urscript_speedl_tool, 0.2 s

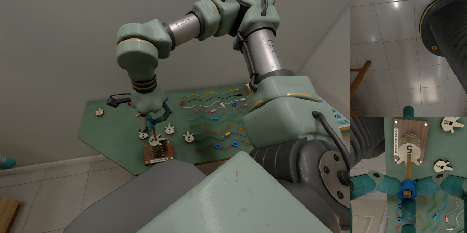R -71 371 279, 1 100 -2, 27 1 96, 19, tips 0 -19 132, 15 9 132, -14 8 132. L -381 258 55, 0 100 0, 83 0 56, 142, tips 0 82 147, 71 -41 147, -71 -41 147. Base. Head -34 50. Camera 597, 0 77 64, 100 0 0

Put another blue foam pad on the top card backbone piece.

speedl(in_tool([0.001, -0.003, 0.047, 0.28, -0.42, 0.00]), a=5) # right
rq_move(248) # right
set_thumb([0.000, 0.000, 0.000]) # right
set_index([0.000, 0.000, 0.000]) # right
set_middle([0.000, 0.000, 0.000]) # right
speedl(in_tool([0.000, 0.000, 0.000, 0.00, 0.00, 0.00]), a=5) # left
rq_move(0) # left
set_thumb([0.000, 0.000, 0.000]) # left
set_index([0.000, 0.000, 0.000]) # left
set_middle([0.000, 0.000, 0.000]) # left
set_base([0.000, 0.000, 0.00])
set_head([0.00, 0.00])
